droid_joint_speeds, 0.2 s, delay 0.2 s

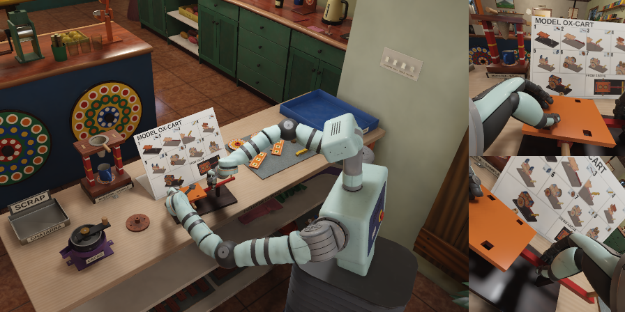R joints 110 27 -106 71 -130 80 -91, 641 -39 881, 4 9 -100, 83 -56 -2, 7, tips 12 30 105, 17 49 105, 3 51 105. L joints 67 34 -33 58 97 -54 40, 707 90 906, -5 -74 -66, -100 8 -1, 20, tips 13 -23 105, 18 -55 105, 3 -56 105. Torso joints 192. Base. Camera -68 1143 2088, 36 -71 -60, -88 -48 4

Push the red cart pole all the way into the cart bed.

[-0.06, 0.12, 0.04, 0.19, -0.16, -0.14, 0.31, 1.00, 0.000, 0.000, 0.000, 0.000, 0.000, 0.000, 0.000, 0.000, 0.000, 0.00, 0.00, 0.00, 0.00, 0.00, 0.00, 0.00, 0.72, 0.000, 0.000, 0.000, 0.000, 0.000, 0.000, 0.000, 0.000, 0.000, 0.000, 0.000, 0.000, 0.00]
